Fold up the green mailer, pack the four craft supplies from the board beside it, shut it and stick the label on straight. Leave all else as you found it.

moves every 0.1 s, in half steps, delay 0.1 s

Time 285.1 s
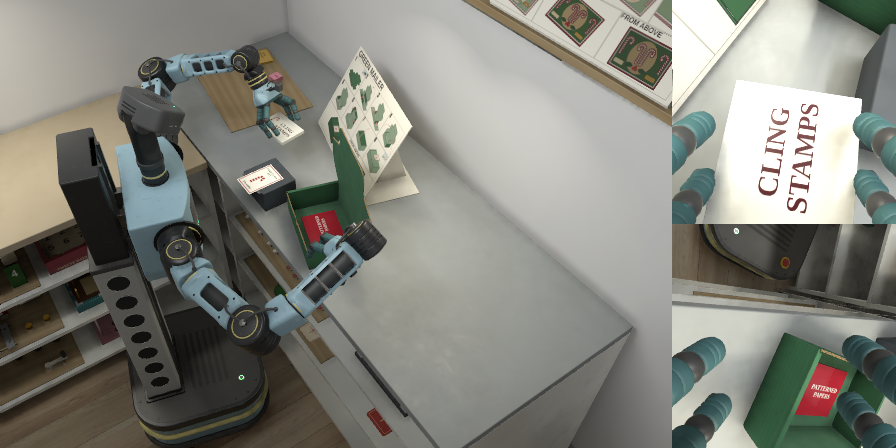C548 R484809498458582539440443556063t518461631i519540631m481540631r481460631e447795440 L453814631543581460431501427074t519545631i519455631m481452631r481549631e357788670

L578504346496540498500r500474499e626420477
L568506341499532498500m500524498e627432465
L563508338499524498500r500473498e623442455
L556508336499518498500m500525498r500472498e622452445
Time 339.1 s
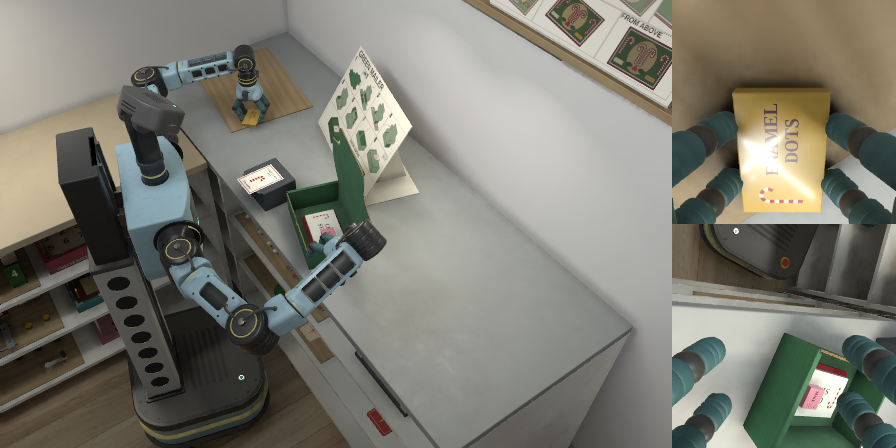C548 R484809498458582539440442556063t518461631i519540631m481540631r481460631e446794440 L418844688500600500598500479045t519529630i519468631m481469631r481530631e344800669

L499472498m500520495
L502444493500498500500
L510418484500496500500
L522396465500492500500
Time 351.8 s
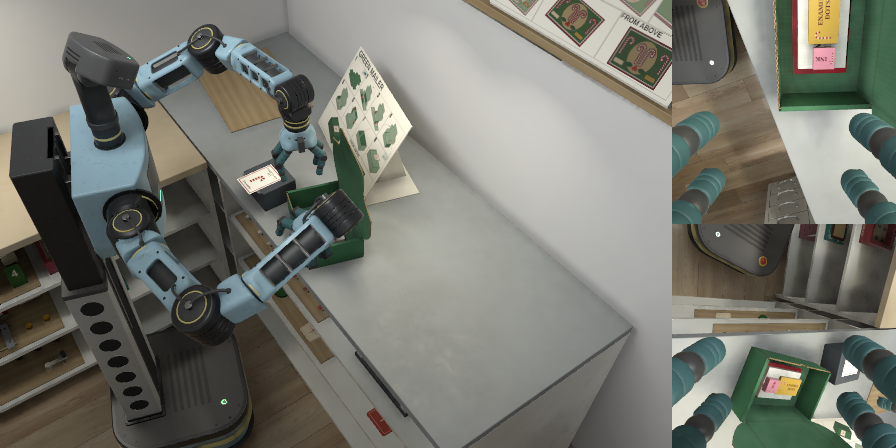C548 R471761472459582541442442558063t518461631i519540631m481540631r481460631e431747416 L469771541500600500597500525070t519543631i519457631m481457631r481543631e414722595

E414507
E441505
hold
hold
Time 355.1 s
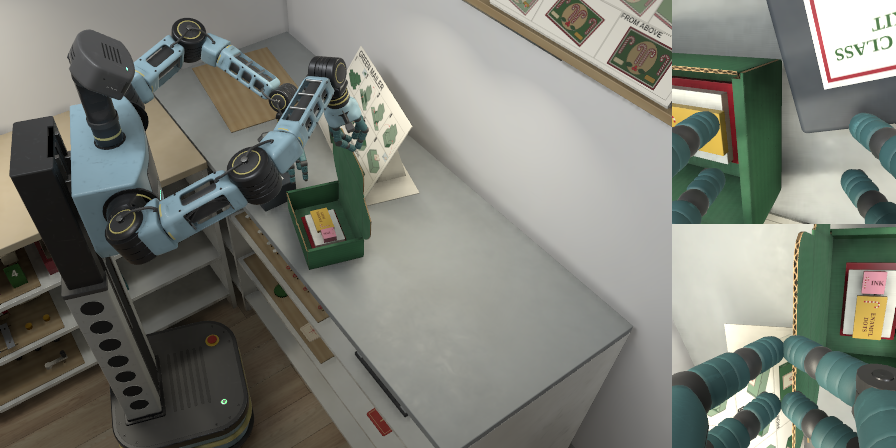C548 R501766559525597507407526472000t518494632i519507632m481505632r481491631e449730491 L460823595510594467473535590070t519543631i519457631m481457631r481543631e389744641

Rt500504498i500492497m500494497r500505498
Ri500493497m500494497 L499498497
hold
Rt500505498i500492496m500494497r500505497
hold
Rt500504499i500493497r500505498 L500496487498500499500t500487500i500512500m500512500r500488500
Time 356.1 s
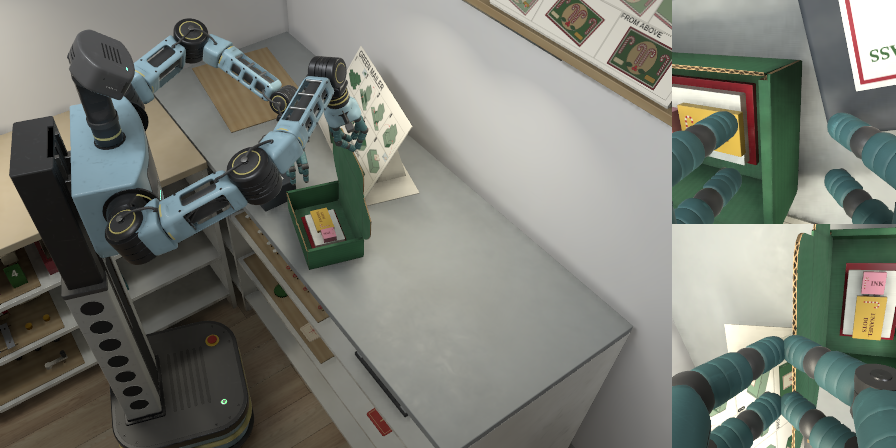C548 R501766559525597507407526472000t518494631i519506632m481505631r481492631e449730490 L462822588511593464474538589045t519530631i519469631m481468631r481531631e391744639

L515484442489500496500t500496500i500508499m500508499r500492499
R495510496i500494497 L513492449491500496500t500499500i500503500m500503500r500498500
R496530494 L508506460t500495500i500507499m500507499r500493499
R496544492t500503499i500495497 L505518476496500499500t500501500i500498500m500499500r500502500
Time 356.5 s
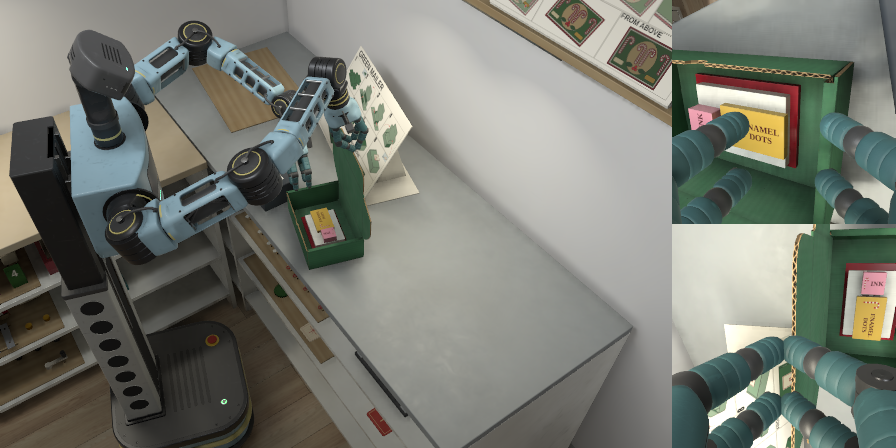C548 R500767559525597507407526472000t518494631i519506631m481505631r481492631e450731490 L465820579512590459474543587037t519527631i519473631m481473631r481527631e395744637

R498544493m500496498r500504498 L500526487
R486534493503500493500 L500524496
R464524487506500479500
R445524482511500466500t500502499i500495498
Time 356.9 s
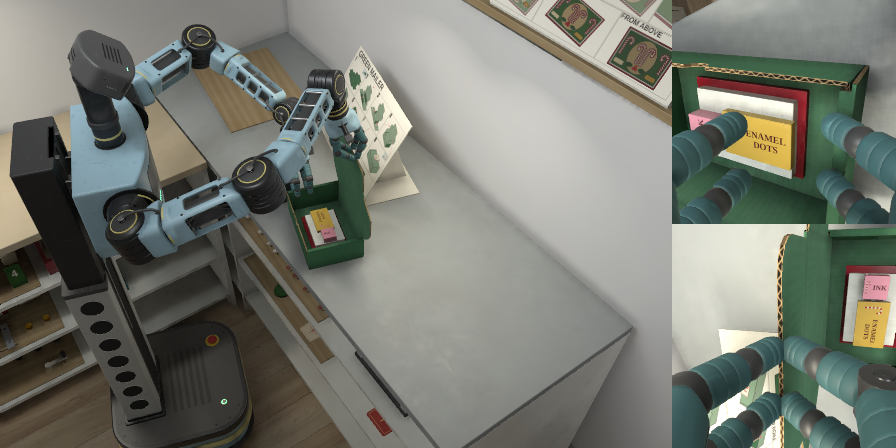C548 R499774558529595508409530473000t518494631i519506631m481505631r481492631e452733484 L465824578513590458475544586039t519527631i519472631m481473631r481527631e396746636

R434530477513500460500
R436544478514500458500t500511494i500483490m500483490r500517491 Lt500502501r500502501
R443558481513500460500t500520488i500471479m500471479r500529480
R457574484513500460500t500525485i500466473m500466473r500534474 Lt500502501r500502501
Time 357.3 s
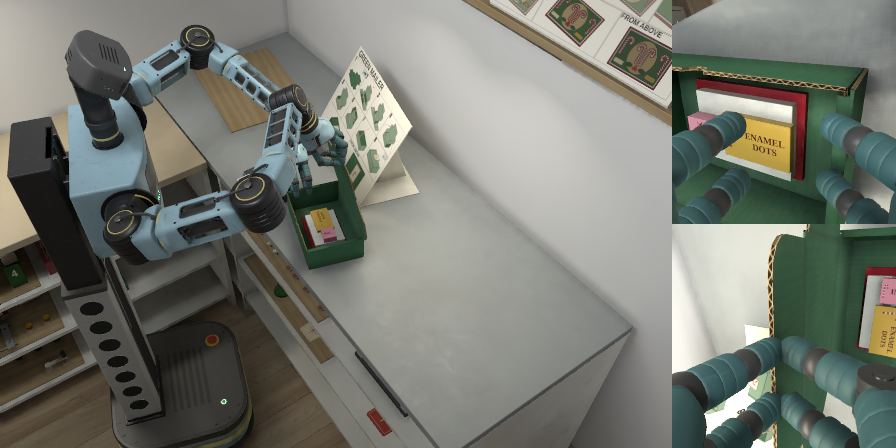C548 R488776555554583515421556476000t518494629i519504630m481503630r481493630e453732471 L464824578513590458475544586040t519527631i519472631m481472631r481528631e396746636

R470586489514498463500r500534475
R482586491515498461500i500466474m500466473 Lt500503500
R488580493514498458500e507530505
R493574495514500458500t501522488i500467476m500468476r500532478 Lr500504500
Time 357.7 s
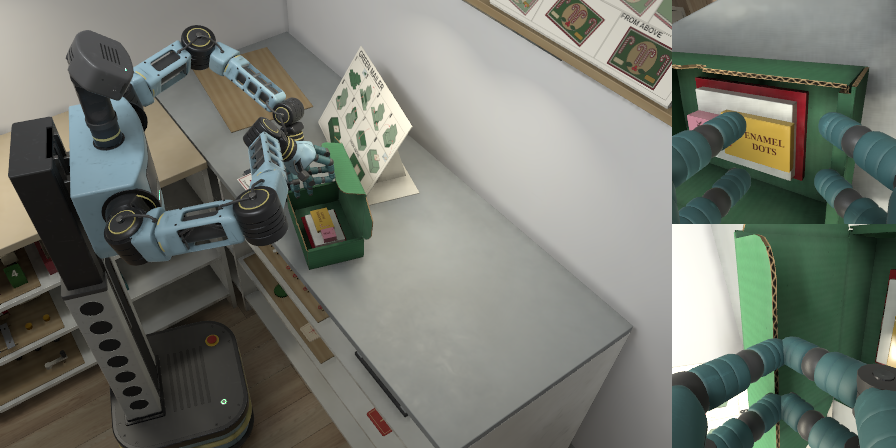C548 R484790553572567521436575481000t518495629i519505630m481503630r481494630e455737468 L465824578512590458474544586039t519527631i519472631m481472631r481526631e396746636

R504574501512500456500t501518490i500471481m500472481r500527483
R518570504514500456500t501515493i500476486m500477487r500522488 Lt500504500
R529566509512500456500t500512496i500480491m500482491r500517492e503546548 Lt500504501r500504501
R529550509511500464500t500508498i500486495m500488495r500511496e500526547 Lr500504501
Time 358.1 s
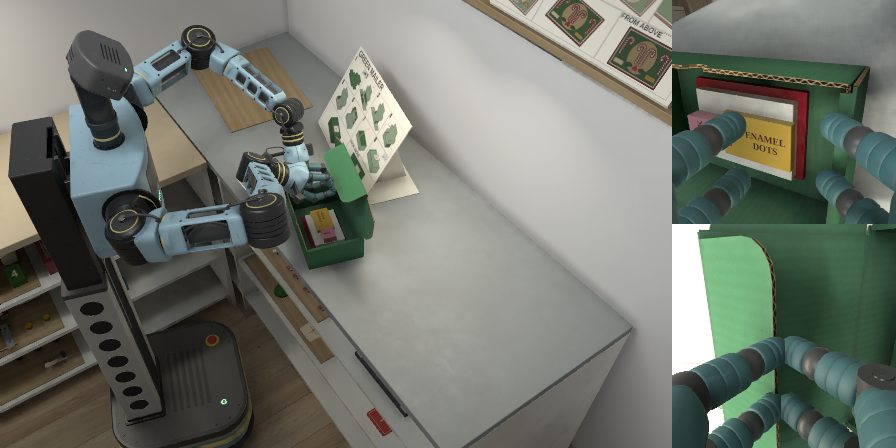C548 R487801554586545526457589488000t519495630i519505631m481503631r481493630e456744473 L465824578513590458474544586040t519527631i519472631m481472631r481527631e396746636

R519530507507500477500t500506498i500489496m500491496r500508497e498508533 Lt500504501
R490506498502500494500e498492510 L497492501t500504501r500504501
R452488486495500513500m500491496 L497476501
R415470475492500522500 L498460499
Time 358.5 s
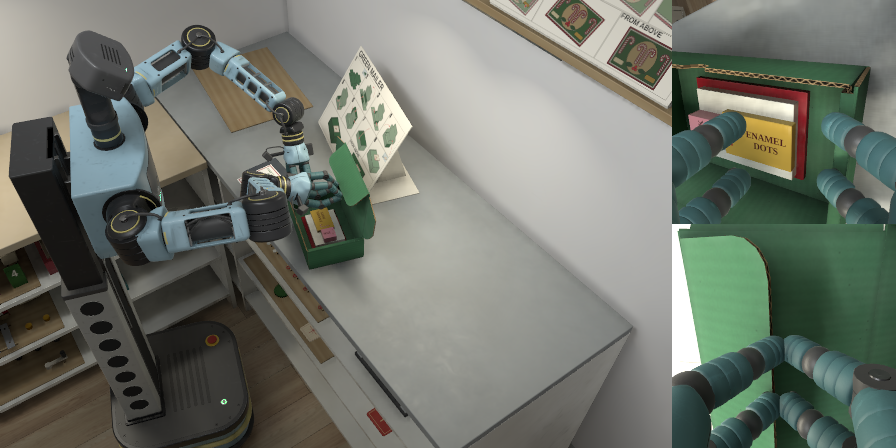C548 R487804554589538527464593490000t519495631i519506632m481503631r481492631e455744476 L465823578512590458474544586042t519530632i519472631m481472631r481530632e396746637

R387454466490500526500 L496450499t500501500r500500499
R397454468492500521500m500492496r500510496 L497456497t500498499r500498499
R432468477t500508497i500488494m500490495r500511496 L497472497t500497499
Rt500509496i500486493m500489494r500512495
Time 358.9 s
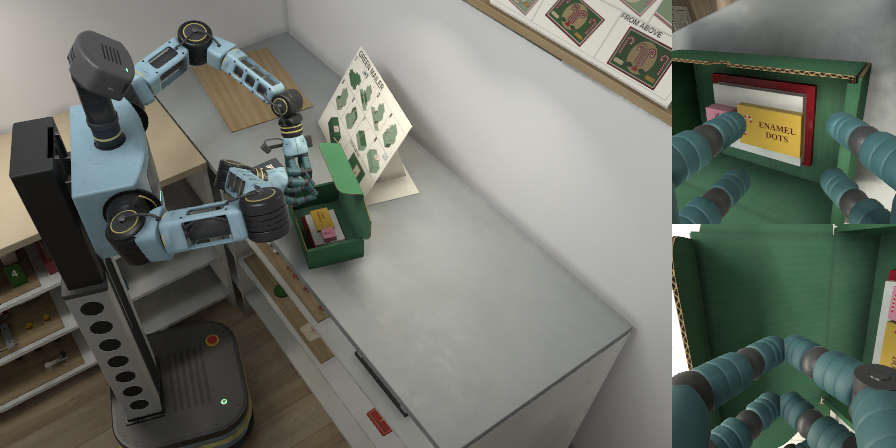C548 R470797549583549525453587486000t519495631i519506632m481504631r481492631e455740473 L465816578513590458475544586042t519530631i519472631m481472631r481530631e394743637

Rt500504499i500493497m500495498r500506498 Lr500499500
Ri500494497m500496498r500505498
Rt500503498m500497498r500504498
R496498499t500503498i500495497r500504498
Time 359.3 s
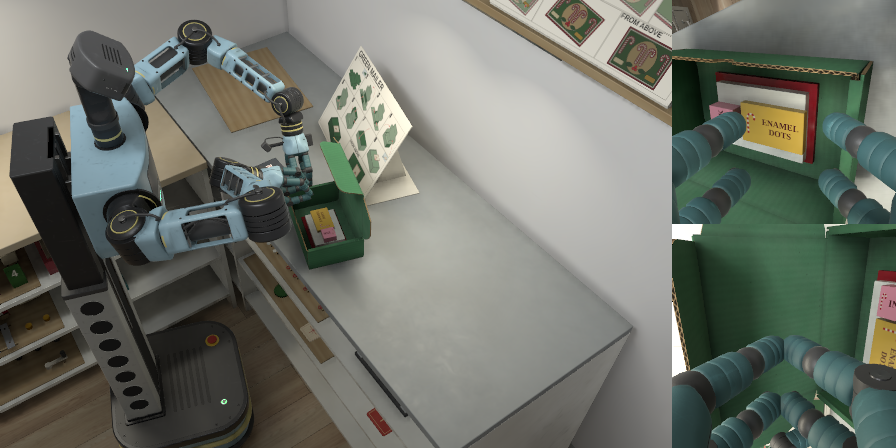C548 R470797549583550525452587485000t519494632i519506632m481504631r481492631e455740473 L465816578513590458475544586041t519529631i519472631m481472631r481529631e394743637

hold
R504496489502500505500t500502499i500495497m500497498e501492481 L498490506501506496500
R523482455505496521500t500494500i500504499m500505500r500496500e494480414 L496464526509528482500
R542468422510492536500t500482500i500517500m500518500r500485500e479470340 L493436548519552467500
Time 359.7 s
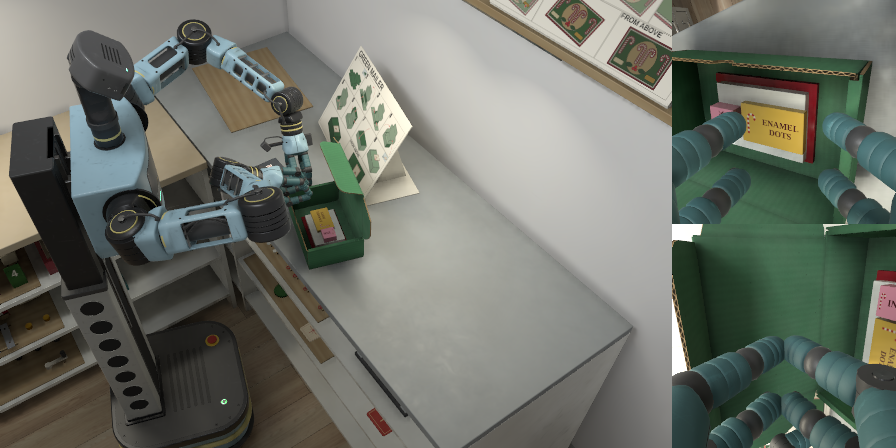C548 R471797547581553525449585486000t519493631i519507631m481506631r481492631e455738469 L465814580513590458479543588041t519529631i519472631m481472631r481529631e393742638

R554458396512490547500t500478500i500523500m500524500r500479500 L489416562525568456500
R557454389515488551500t500482500 L489408564526574454500
R557452389515488552500 L490408567526576454500
R562454393515488552500m500505500 L493412570526576454500
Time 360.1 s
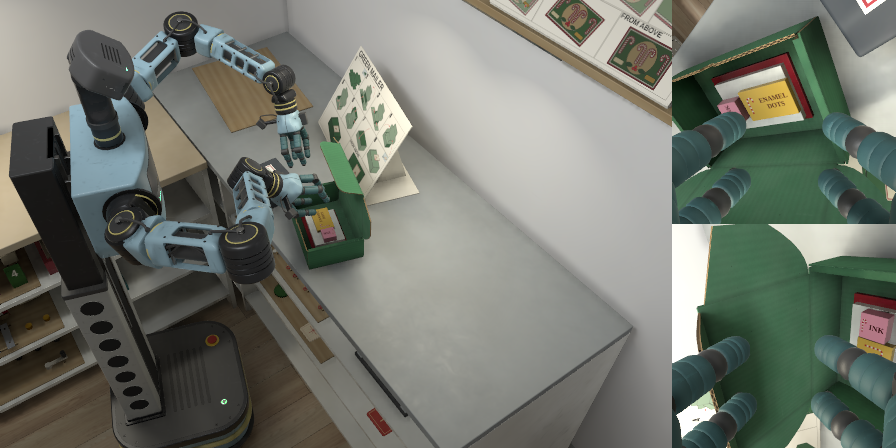C548 R480790530562571534428568487040t519472631i519528631m481527631r481473631e446736436 L464800590522591464526530592041t519529631i519472631m481472631r481529631e383739643

R573458401516488555500i500501500 L497418571528576453500
R587466422516488555500 L511426568528576453500
R602484457517488551500 L538444559526576452500e490496503
R613504495515488546500t500501500m500499500r500501500 L573470551526576454500
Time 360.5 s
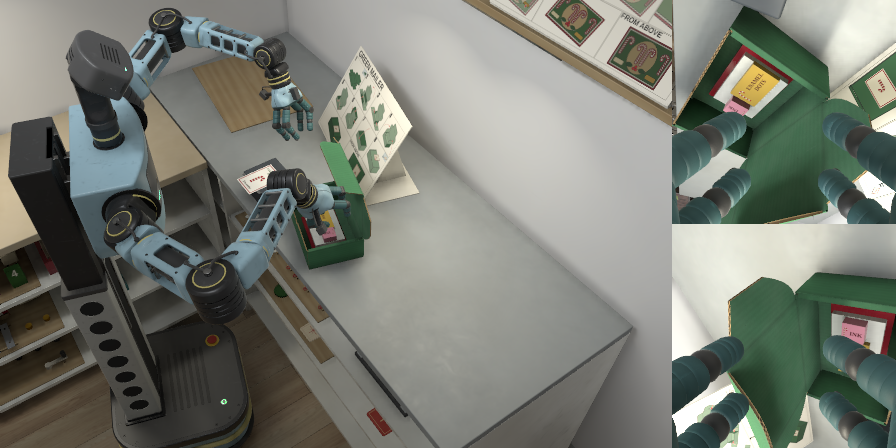C548 R493785516534583544411544487043t519471631i519529631m481529631r481471631e438739424 L465787602531589467569503573041t519529631i519472631m481472631r481529631e376739646

R615520528512490541500e566504591 L612502538526572454500
R604526541510492531500 L624522527522562459500
R566520533506496519500 L593522514515540471500
hold
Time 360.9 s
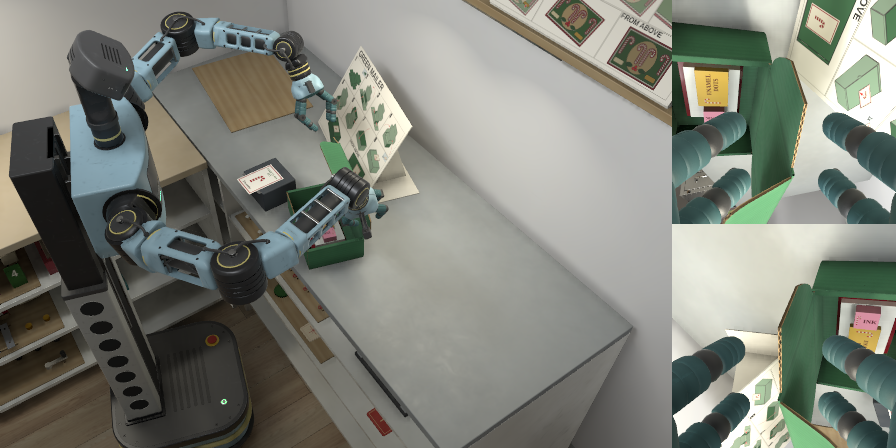C548 R511789521514585551404525484042t519471631i519529631m481528631r481471631e448740439 L484789607538585464588478541041t519529631i519472631m481472631r481529631e387741642

hold
L495496496501500496500
L496498499
hold
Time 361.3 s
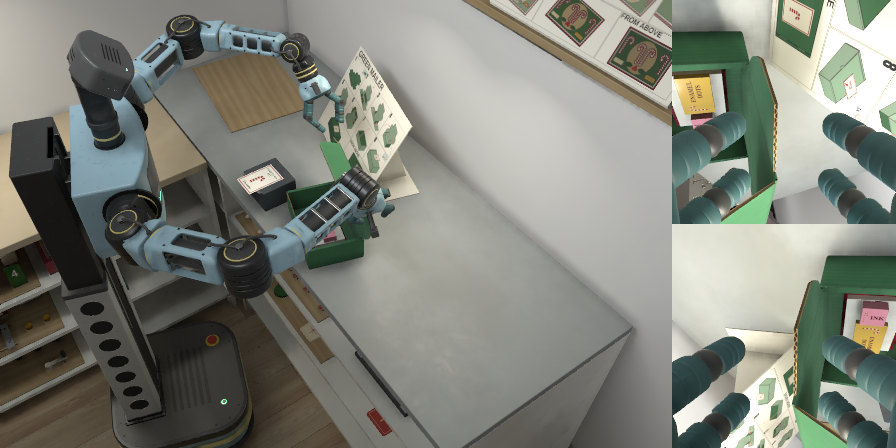C548 R511788522514585551404525484042t519471631i519529631m481528631r481472631e448741440 L485788607540585464589475539041t519529631i519472631m481472631r481529631e388741641

hold
hold
R496498500
hold
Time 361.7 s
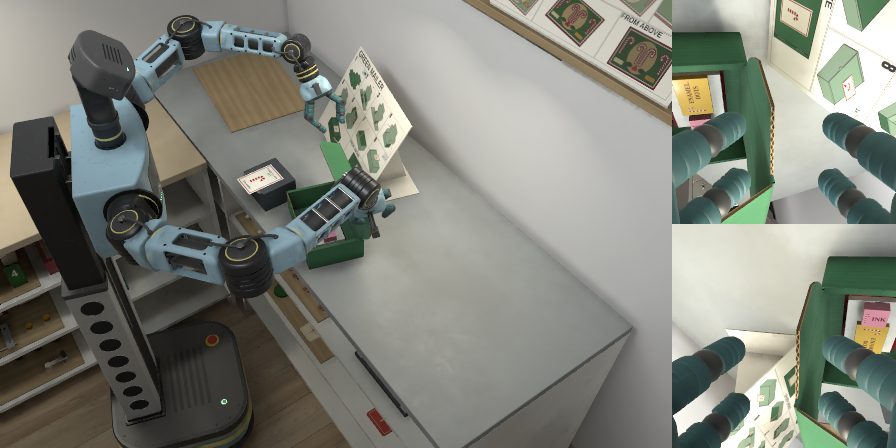C548 R511789522514585551404525484042t519471631i519529631m481528631r481472631e449741440 L486789607540585464589475539041t519529631i519472631m481472631r481529631e388741641

R497498501
hold
hold
hold
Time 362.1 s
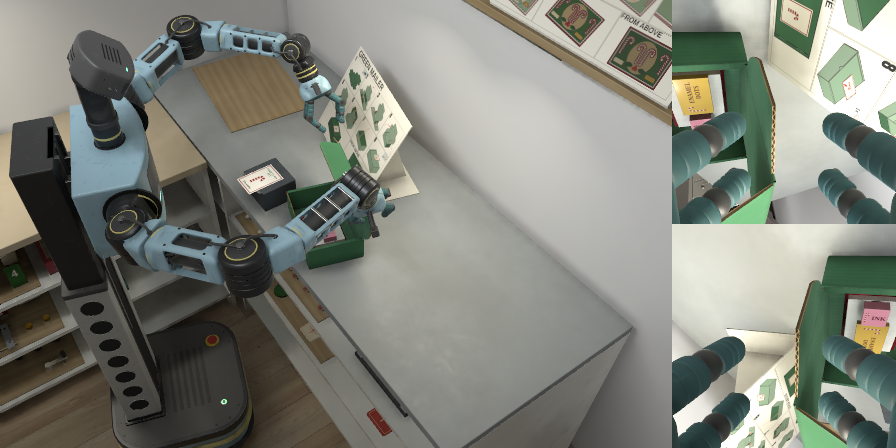C548 R511789522514585551404525484042t519471631i519529631m481528631r481472631e449741440 L486789607540585464589475539041t519529631i519472631m481472631r481529631e388741641

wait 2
Le504526501
Le510552502
Le510570502
Re502500505 L498500499e512574496
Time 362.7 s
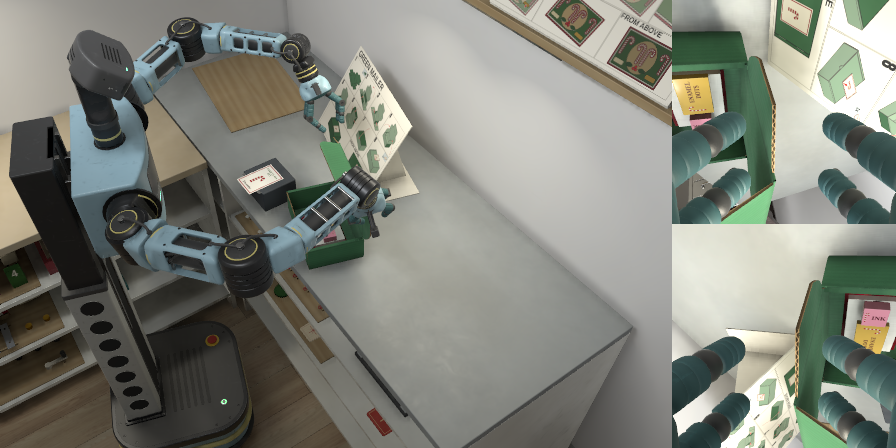C548 R511789522514585551404525484042t519471631i519529631m481528631r481472631e449740440 L486789607539585464589475539041t519529631i519472631m481472631r481529631e388748642

Le512574492
Le514576486
Le518578479
Le521576474
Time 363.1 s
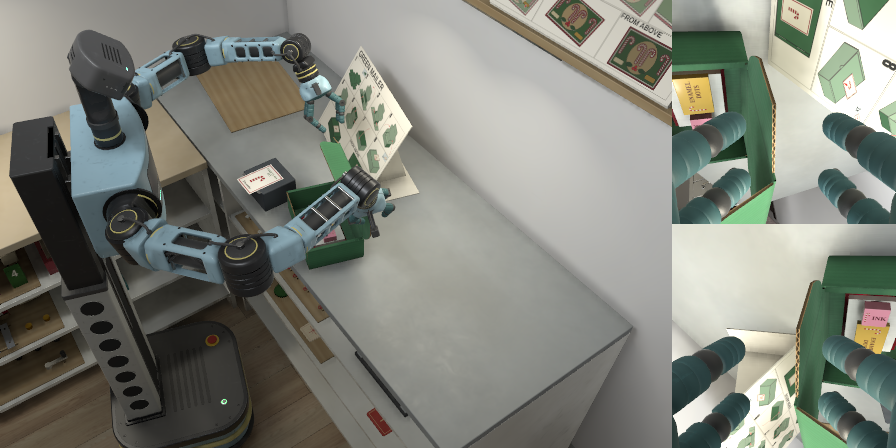C548 R511789522514585551404525484042t519471631i519529631m481528631r481472631e449740440 L486789607539585464589475539041t519529631i519472631m481472631r481529631e390760640

Le523576466
Le526574459
Le529572451
Le532570444
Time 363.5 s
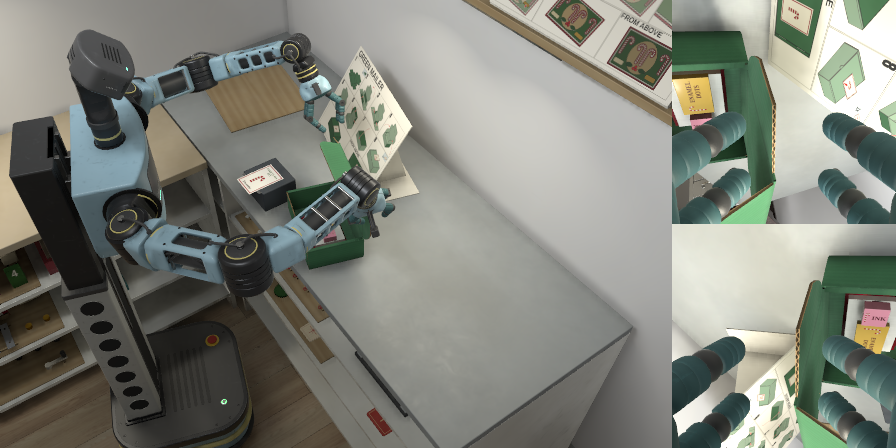C548 R511789522514585551404525484042t519471631i519529631m481528631r481472631e449740440 L486789607539585464589475539041t519529631i519472631m481472631r481529631e394773634

Re503516503 L498500499e532558444
Re504538500
Re509558504
Re507570503
